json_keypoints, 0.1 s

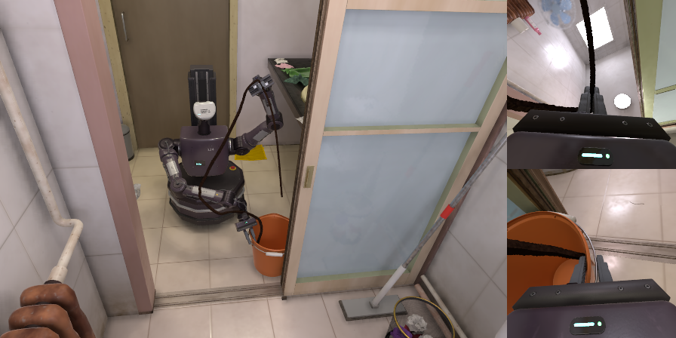R 601 235 242, 65 29 -70, 27 -95 -14, 20. L 546 246 1093, 92 -13 36, -8 85 51, 4. Camera 1818 22 1556, -82 13 -56, 13 99 4
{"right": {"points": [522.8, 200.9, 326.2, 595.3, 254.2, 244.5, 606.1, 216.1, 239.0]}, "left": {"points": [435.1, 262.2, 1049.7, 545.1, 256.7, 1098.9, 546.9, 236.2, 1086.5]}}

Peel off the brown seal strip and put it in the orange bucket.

{"right": {"points": [522.5, 200.6, 326.3, 596.1, 251.7, 244.6, 605.4, 218.7, 239.7]}, "left": {"points": [416.8, 292.2, 1077.3, 525.0, 290.6, 1130.2, 527.8, 273.4, 1120.3]}}
